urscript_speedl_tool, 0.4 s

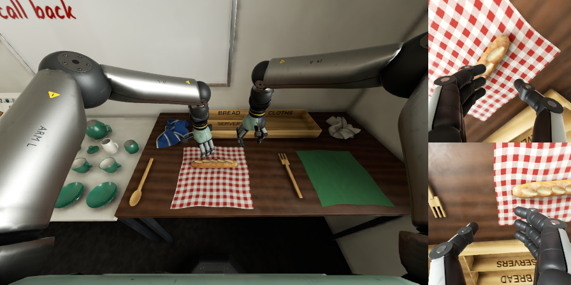R 162 468 463, -1 100 -1, -100 -1 -1, 60, tips 0 -45 145, 23 32 146, 0 32 146, -23 32 146. L -55 525 459, 1 100 0, -54 1 84, 47, tips 0 33 145, 23 -31 147, 0 -31 147, -23 -31 147. Base. Head 0 46. Camera 615, 0 72 69, 100 0 0

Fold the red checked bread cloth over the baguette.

speedl(in_tool([-0.062, 0.021, 0.049, 0.00, 0.00, 0.00]), a=5) # right
rq_move(164) # right
set_thumb([0.000, 0.010, 0.000]) # right
set_index([0.000, -0.009, 0.000]) # right
set_middle([0.000, -0.009, 0.000]) # right
set_ring([0.000, -0.009, 0.000]) # right
speedl(in_tool([0.026, 0.097, -0.005, -0.03, 0.00, -0.71]), a=5) # left
rq_move(175) # left
set_thumb([0.000, -0.010, 0.000]) # left
set_index([0.000, 0.004, -0.001]) # left
set_middle([0.000, 0.007, -0.001]) # left
set_ring([0.000, 0.006, -0.001]) # left
set_base([0.000, 0.000, 0.000])
set_head([0.00, 0.00])
